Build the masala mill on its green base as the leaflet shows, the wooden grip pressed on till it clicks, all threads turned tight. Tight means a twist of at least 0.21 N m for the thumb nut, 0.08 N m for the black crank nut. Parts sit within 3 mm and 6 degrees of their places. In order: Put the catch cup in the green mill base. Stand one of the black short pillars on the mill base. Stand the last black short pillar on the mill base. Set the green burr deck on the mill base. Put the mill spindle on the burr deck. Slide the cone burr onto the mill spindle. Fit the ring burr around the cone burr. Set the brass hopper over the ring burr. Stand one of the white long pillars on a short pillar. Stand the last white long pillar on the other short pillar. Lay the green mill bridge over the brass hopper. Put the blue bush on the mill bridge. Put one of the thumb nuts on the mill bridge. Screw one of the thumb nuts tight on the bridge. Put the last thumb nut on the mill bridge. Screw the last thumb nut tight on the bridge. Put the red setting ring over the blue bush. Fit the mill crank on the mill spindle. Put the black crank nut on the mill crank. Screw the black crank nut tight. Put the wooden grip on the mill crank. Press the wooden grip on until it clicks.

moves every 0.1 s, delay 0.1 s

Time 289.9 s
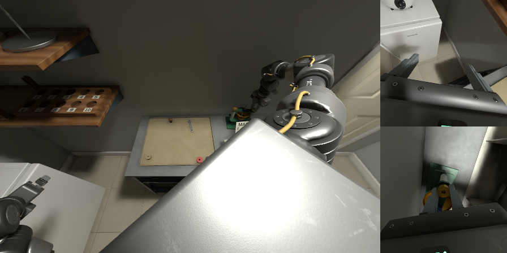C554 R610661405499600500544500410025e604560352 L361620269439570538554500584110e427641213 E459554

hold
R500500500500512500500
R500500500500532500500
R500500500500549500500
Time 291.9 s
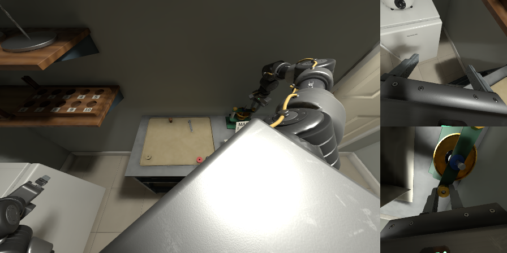C554 R610661406501600500450500587025e605563351 L361619269439570538554500584110e427640213 E459554

hold
hold
R500500500500500500510
hold
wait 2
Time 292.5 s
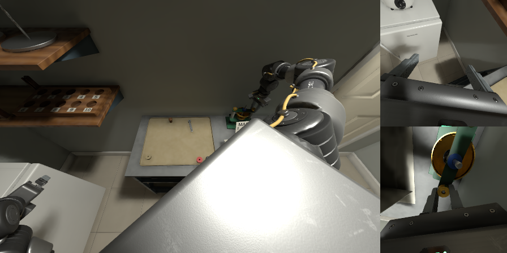C554 R610661406501600500451500587035e605563351 L361619269439570538554500584110e427640213 E459554

R500500500500488500500
R500499499500468500500
R500499499500451500500
R500499500500445500500
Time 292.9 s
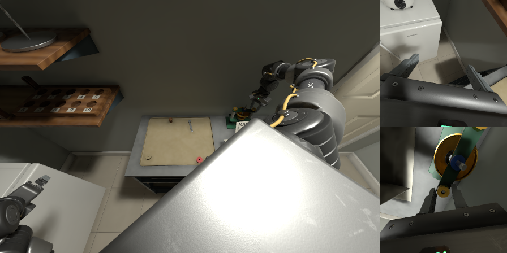C554 R610661405501600501429500571035e606562351 L361619269439570538554500584110e427640213 E459554

R499500500500444500500
R499500500500443500500
R499500500500443500500
R500500500500444500500
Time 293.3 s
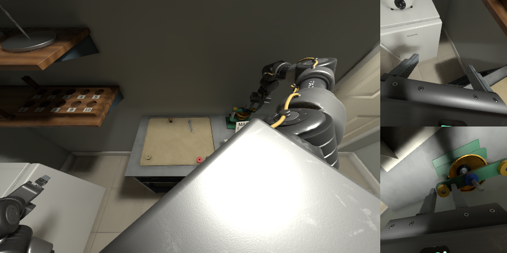C554 R610661405500600501400500502035e606562351 L361619269439570538554500584110e427640213 E459554

R500500500500444500500
R500500499500443500500
R499500499500443500500
R500500500500443500500
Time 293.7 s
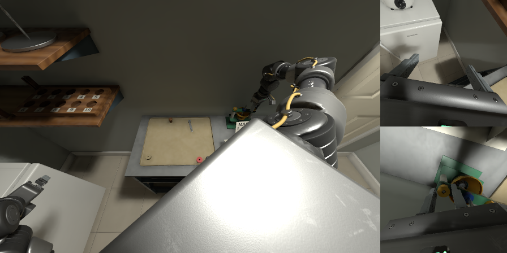C554 R610661405499600501427500432035e605562351 L361619269439570538554500584110e427640213 E459554

R500499500500444500500
R500500500500444499500
R500499500500444499500e498495502
R500500499500444500500
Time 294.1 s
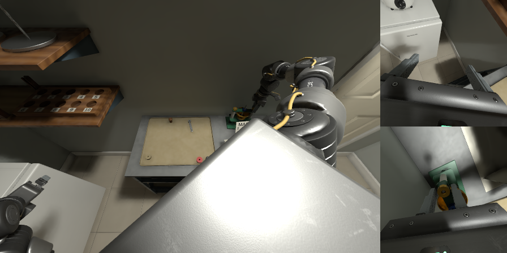C554 R610661405500600500505500400035e605561352 L361619269439570538554500584110e427640213 E459554

R500499500500455500500
R500500499500476500500
R500500500
hold
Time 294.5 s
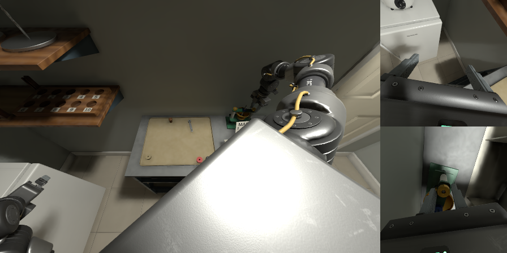C554 R610661405499600500544500410035e604560352 L361619269439570538554500584110e427640213 E459554

R500500500500500500480
hold
hold
hold
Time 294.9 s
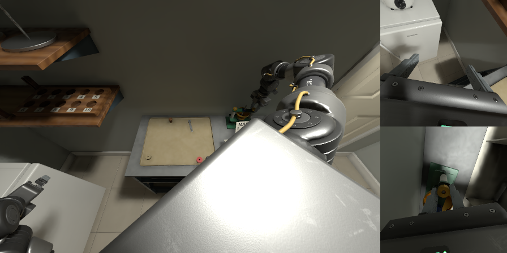C554 R610661405499600500544500410026e604560352 L361619269439570538554500584110e427640213 E459554

R500499500500512500500
R500499500500532500500
R500499500500549500500
R500499500500555500500
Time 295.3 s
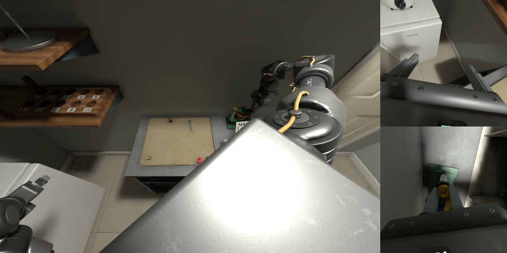C554 R610661405499600500519500402025e604561352 L361619269439570538554500584110e427640213 E459554

R500499500500556500500
R500500500500556500500
R500500500500556500500
R500500500500556500500
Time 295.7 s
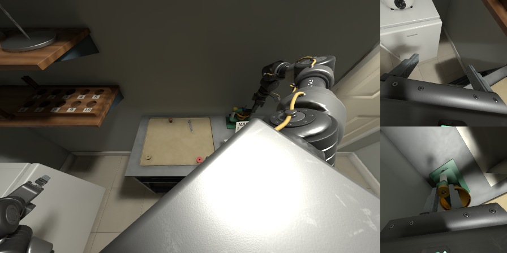C554 R610661405499600500445500416025e605561351 L361619269439570538554500584110e427640213 E459554

R500500500500556500500
R500500500500557500500
R500500500500557500500
R500500500500556500500
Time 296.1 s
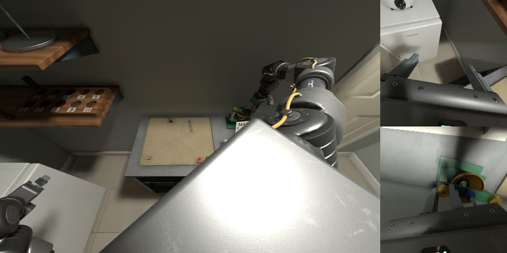C554 R610661406500600501403500478025e605562351 L361619269439570538554500584110e427640213 E459554

R500500500500556500500
R500500500500556500500e499499501
R500500500500557500500
R500500500500557500500
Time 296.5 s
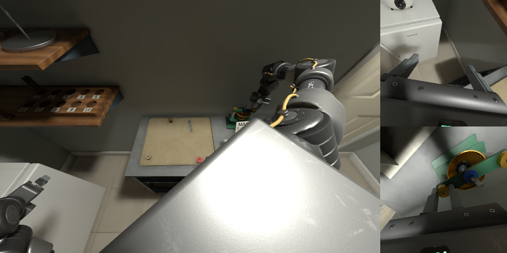C554 R610662406500600501414500551025e605562351 L361620269439570538554500584110e427640213 E459554

R500500500500545500500
R500500500500524500500
hold
R500500500500501500500
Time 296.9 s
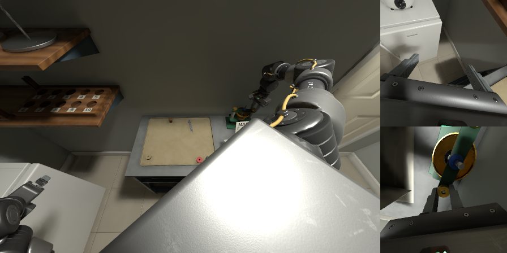C554 R610662406501600501449500586025e605563351 L361620269439570538554500584110e427641213 E459554

hold
hold
R500500500500500500510
hold
hold
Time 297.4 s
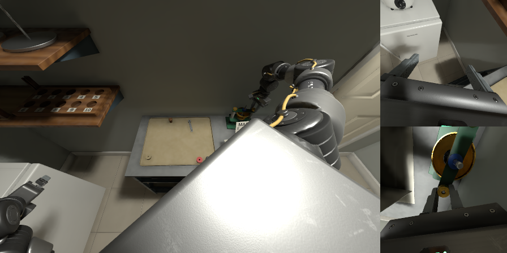C554 R610662406501600501450500587033e605563351 L361620269439570538554500584110e427641213 E459554

hold
R499499499500496500500
R499499499500478500500
R500499500500459500500
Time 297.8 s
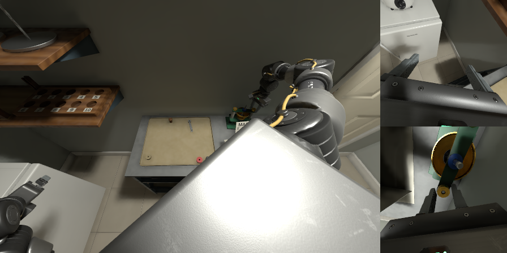C554 R610662405500600501446500584035e605563351 L361620269439570538554500584110e427641213 E459554

R501500500500447500500
R500500500500445500500
R500500500500444500500
R500499500500444500500
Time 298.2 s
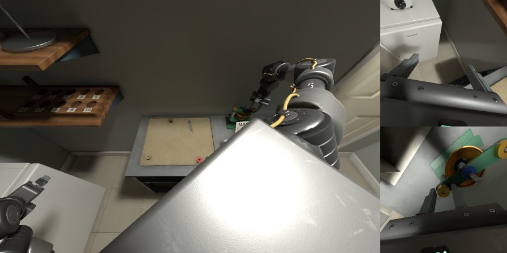C554 R610662405500600501404500529035e605562351 L361620269439570538554500584110e427641213 E459554

R500499500500444500500
R500500500500443500500
R499500500500443500500
R499500500500444500500
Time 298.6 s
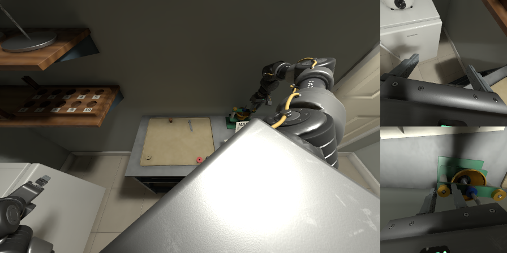C554 R610662406499600501411500455035e605562351 L361620269439570538554500584110e427641213 E459554

R500500499500443500500
R500500500500444500500
R500500499500444500500
R500499500500444500500
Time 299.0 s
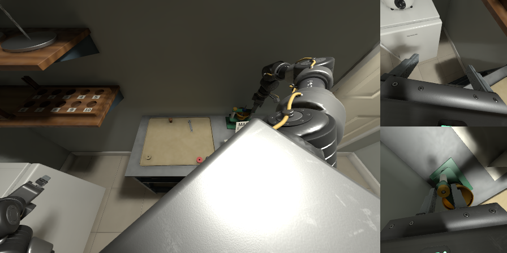C554 R610662406499600500468500405035e604562352 L361620269439570538554500584110e427641213 E459554

R500499499500444500500
R500500500501447500500
R500500500501465500500
R500500500500485500500
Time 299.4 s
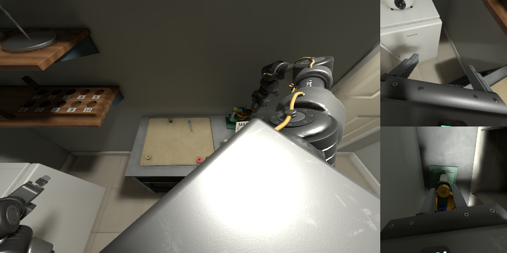C554 R610662405499600500539500408035e605561352 L361620269439570538554500584110e427641213 E459554

R500500500500497500500
R499500500500500500480
hold
hold
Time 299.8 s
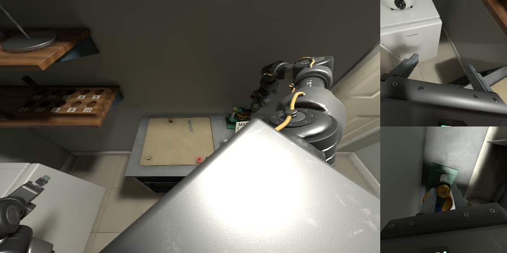C554 R610662405499600500545500411028e604562352 L361620269439570538554500584110e427641213 E459554

hold
R500499500500503500500
R500499500500521500500e500496501
R500499500500542500500
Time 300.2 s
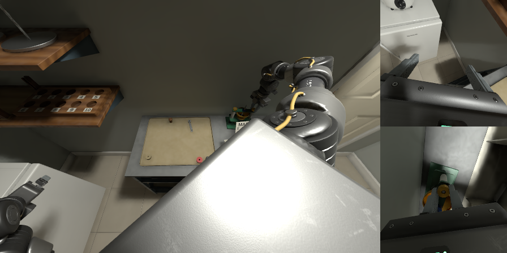C554 R610662405499600500542500409025e604561352 L361620269439570538554500584110e427641213 E459554

R500499500500554500500
R500499500500556500500
R500499500500556500500
R500499500500557500500
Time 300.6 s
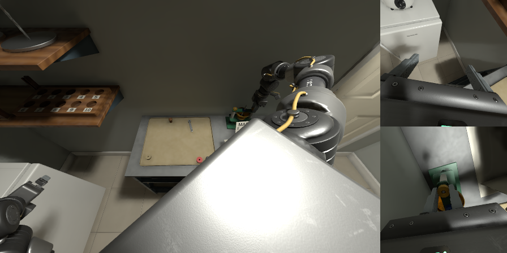C554 R610662405499600500472500404025e605561352 L361620269439570538554500584110e427640213 E459554

R500499500500557500500
R500499500500557500500
R500500500500556500500
R500500500500556500500
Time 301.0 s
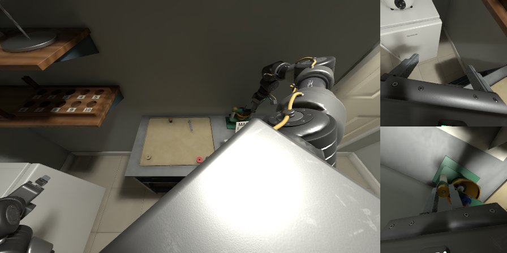C554 R610662405499600501413500451025e605562351 L361620269439570538554500584110e427640213 E459554

R500500499500557500500
R500500499500557500500
R500500499500557500500
R500500499500556500500
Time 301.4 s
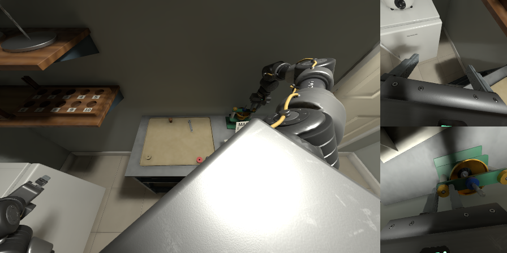C554 R610662405500600501403500526025e605563351 L361620269439570538554500584110e427640213 E459554

R500500499500556500500
R500500499500552500500
R499500500500535500500
R499499500500516500500
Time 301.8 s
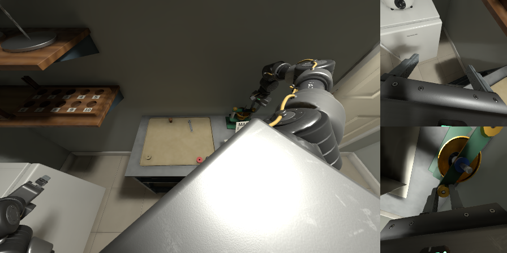C554 R610662405501600501445500583025e605564351 L361620269439570538554500584110e427641213 E459554

hold
hold
hold
hold
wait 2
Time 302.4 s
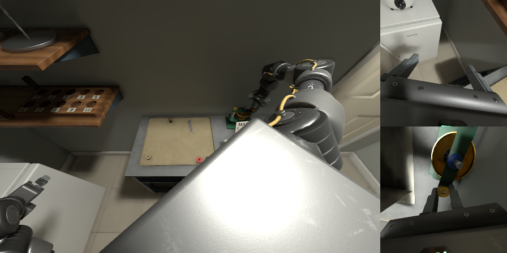C554 R610662405501600501450500587025e605564351 L361620269439570538554500584110e427641213 E459554

hold
R499499500500500500510
hold
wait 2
R500499499500488500500
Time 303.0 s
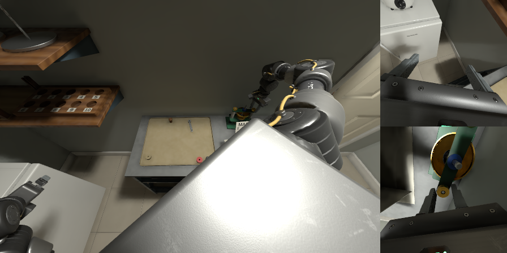C554 R610662406501600501451500587035e605564351 L361620269439570538554500584110e427640213 E459554

R500499500500468500500e500495501
R500500500500452500500
R500500500500445500500
R501500499500444500500
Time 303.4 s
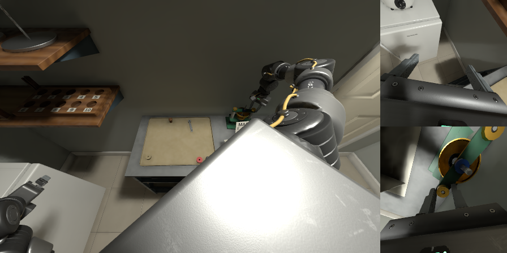C554 R610662406500600501412500548035e605563351 L361620269439570538554500584110e427641213 E459554

R500499500500444500500
R500500500500443500500
R500500500500444500500
R500500500500444500500
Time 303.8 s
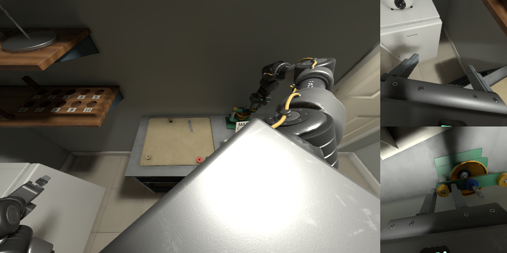C554 R610662406500600501402500483035e605562351 L361620269439570538554500584110e427641213 E459554

R500499500500443500500
R500499499500443500500
R500499499500443500500
R500500499500444499500
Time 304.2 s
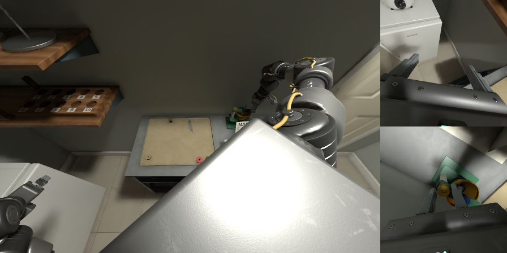C554 R610662405499600500442500419035e605562351 L361620269439570538554500584110e427641213 E459554

R500500500500444500500
R500500500500444500500
R500500500500444500500
R499500500500455500500
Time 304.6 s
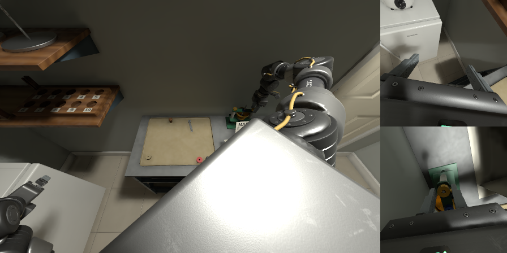C554 R610662405499600500514500401035e604562352 L361620269439570538554500584110e427641213 E459554

R500500500500475500500
hold
hold
R499500500500500500480
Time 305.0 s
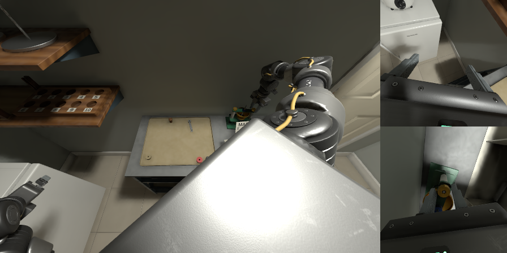C554 R610662406500600499545500410035e604562352 L361620269439570538554500584110e427641213 E459554

hold
hold
hold
R500499500501512500500
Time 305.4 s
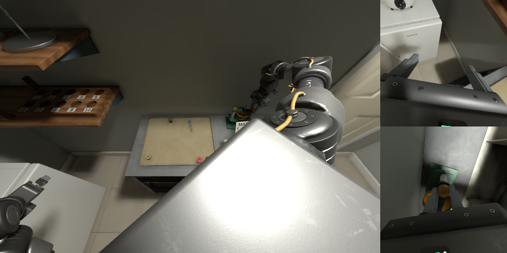C554 R610662406500600499545499411025e604562352 L361620269439569538554500584110e427641213 E459554

R500499500501532500500
R500499500500549500500e501497499
R500499500500556500500
R500499500501557500500
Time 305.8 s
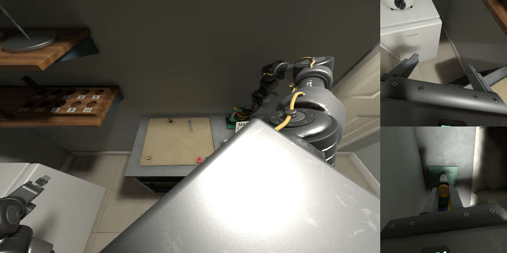C554 R610661405499600500500500400025e604561352 L361619269439570538554500584110e427641213 E459554

R500499500501557500500
R500499500500557500500
R499500500500557500500
R499500500500557500500
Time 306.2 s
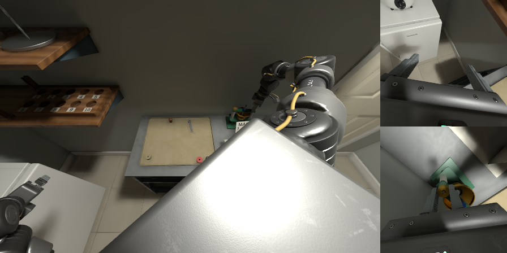C554 R610661405499600500430500429025e605561351 L361619269439570538554500584110e427640213 E459554

R499500500500557500500
R500500500500556500500
R500500500500557500500
R500500500500557499500
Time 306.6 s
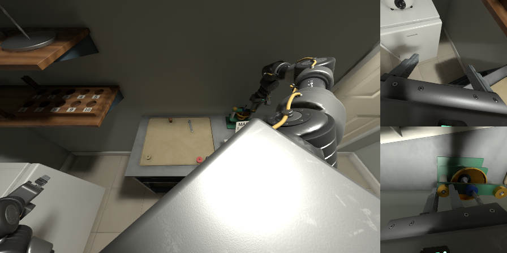C554 R610661406500600501400500498025e605562351 L361619269439570538554500584110e427640213 E459554

R499500500500556499500
R499500500500557500500
R499500500500557500500
R499500500500546500500
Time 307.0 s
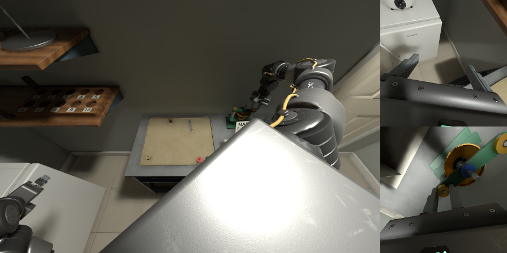C554 R610661406500600501427500569025e605563351 L361619269439569538554500584110e426640213 E459554

R499500500500524500500
hold
hold
hold
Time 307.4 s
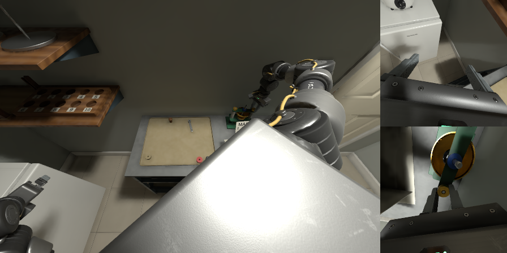C554 R610661406500600501452500588025e605564351 L361619269439569538554500584110e427640213 E459554

R499499500500500500510
hold
hold
hold
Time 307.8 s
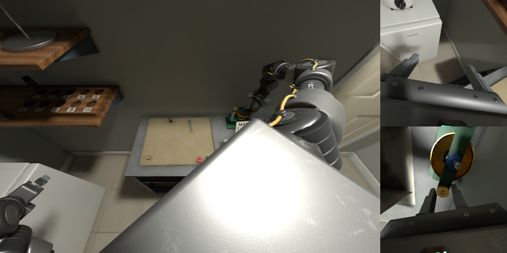C554 R610661406500600501452500588035e605563351 L361619269439570538554500584110e427640213 E459554

R501500500500488500500
R501500500500468500500
R500500500500451500500e499495502
R500500499500445499500
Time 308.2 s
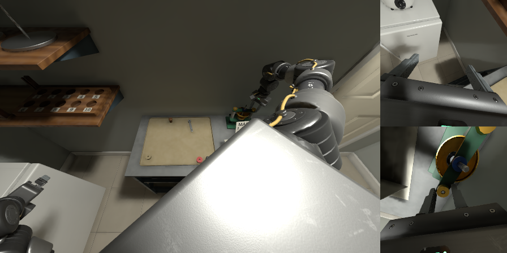C554 R610662406500600501424500564035e605563351 L361619269439569538554500584110e427640213 E459554

R499499500500444500500
R500500499500444500500
R500500500500444500500
R500500500500444500500
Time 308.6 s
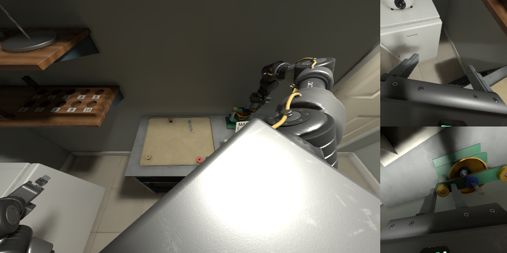C554 R610662406500600501400500493035e605562351 L361620269439570538554500584110e427640213 E459554

R500500500500444500500
R500499500500444500500
R500499499500444500500
R500499500500444500500
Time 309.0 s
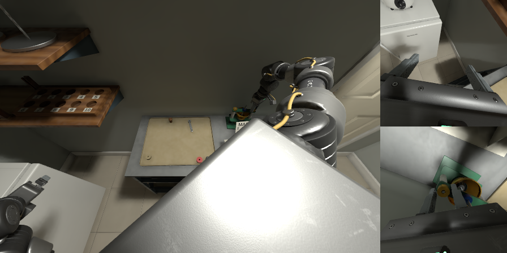C554 R610662406499600500433500426035e605562351 L361620269439570538554500584110e427640213 E459554

R500500500500444500500
R500500500500443500500
R500500500500444500500
R500500499500444500500
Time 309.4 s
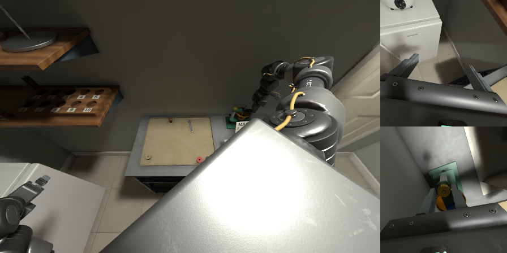C554 R610662406499600500503500400035e604562352 L361619269439570538554500584110e427640213 E459554

R499500500501455500500
R499500499501475500500
hold
hold
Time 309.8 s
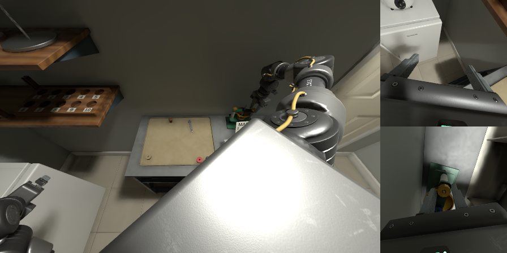C554 R610662405499600500543500410035e605561352 L361619269439570538554500584110e427640213 E459554

R500500500500501500480
hold
hold
hold
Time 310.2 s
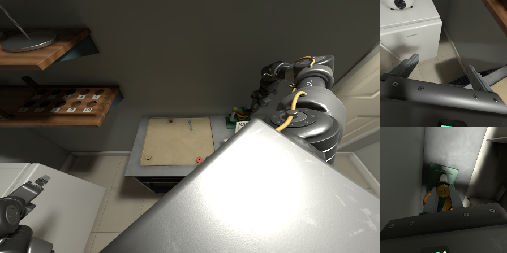C554 R610662405499600500543500410025e605561352 L361619269439570538554500584110e427640213 E459554

hold
hold
R500499500500511500500
R500499501500532500500
R500499501500549500500
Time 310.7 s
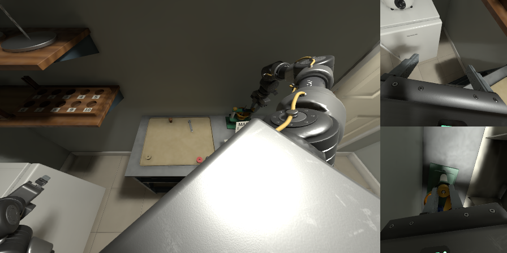C554 R610662405499600500526500404025e605561352 L361619269439570538554500584110e427640213 E459554

R500499500500556500500
R500499500500557500500
R500499500500557500500e500497502
R500499500500556500500
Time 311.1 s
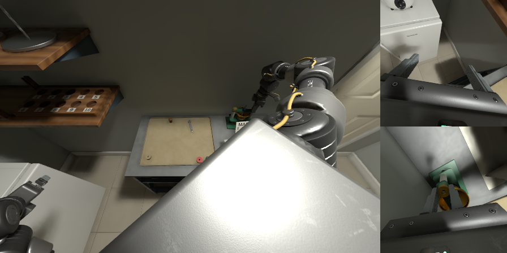C554 R610662405500600501452500412025e605561351 L361619269439570538554500584110e427640213 E459554

R500499500500556500500
R500499500500557500500
R500499500500557500500
R500499500500556500500
